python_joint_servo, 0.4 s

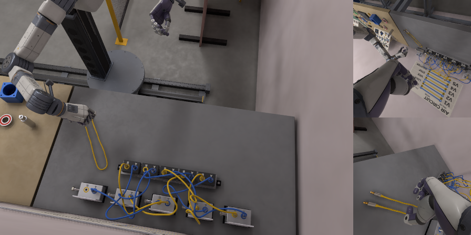R joints -45 55 72 97 90 -89 -54, 280 -641 141, -3 -14 -99, 89 45 -9, 22, tips 16 21 107, 16 73 108, 7 44 74, -10 40 67, -21 39 60. L joints 101 10 -99 86 -22 18 5, 539 -249 332, 54 -84 4, 72 48 50, 0, tips 12 -51 120, 19 -46 124, 3 -52 125, -13 -51 122, -28 -53 109. Torso joints 708. Base. Camera 790 -933 1184, -12 37 -92, 96 28 -1
right.servo_j([-0.781, 0.964, 1.264, 1.687, 1.566, -1.561, -0.934])
right.gripper.move(0.022)
right.move_thumb(0.016, 0.021, 0.107)
right.move_index(0.016, 0.073, 0.108)
right.move_middle(0.007, 0.044, 0.074)
right.move_ring(-0.010, 0.040, 0.067)
right.move_little(-0.021, 0.039, 0.060)
left.servo_j([1.770, 0.171, -1.732, 1.508, -0.388, 0.310, 0.084])
left.gripper.move(0.000)
left.move_thumb(0.012, -0.051, 0.120)
left.move_index(0.019, -0.046, 0.124)
left.move_middle(0.003, -0.052, 0.125)
left.move_ring(-0.013, -0.051, 0.122)
left.move_little(-0.028, -0.053, 0.109)
torso.move(0.708)
base.move(0.000, 0.000, 0.000)

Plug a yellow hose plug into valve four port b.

right.servo_j([-0.733, 1.009, 1.103, 1.464, 1.778, -1.683, -1.042])
right.gripper.move(0.016)
right.move_thumb(0.017, 0.025, 0.106)
right.move_index(0.018, 0.064, 0.106)
right.move_middle(0.006, 0.044, 0.074)
right.move_ring(-0.010, 0.040, 0.065)
right.move_little(-0.021, 0.039, 0.059)
left.servo_j([1.770, 0.170, -1.732, 1.507, -0.388, 0.310, 0.084])
left.gripper.move(0.001)
left.move_thumb(0.018, -0.067, 0.112)
left.move_index(0.020, -0.036, 0.118)
left.move_middle(0.005, -0.043, 0.121)
left.move_ring(-0.013, -0.052, 0.122)
left.move_little(-0.027, -0.053, 0.109)
